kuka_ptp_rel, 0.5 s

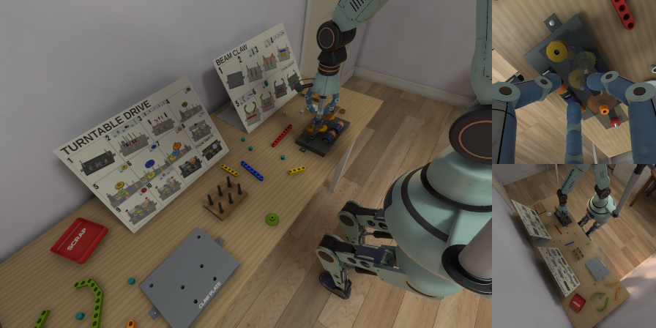R joints 11 11 126 3 33 51, 347 -73 852, 0 -1 -100, 43 -90 1, 33, tips 0 -24 147, 21 12 146, -22 13 146. Torso joints 193. Base. Camera 95 562 1355, 46 -46 -76, -76 -65 -6

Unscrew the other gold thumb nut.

PTP_REL {A1 -5.42, A2 3.49, A3 1.13, A4 -1.45, A5 -4.86, A6 15.78}
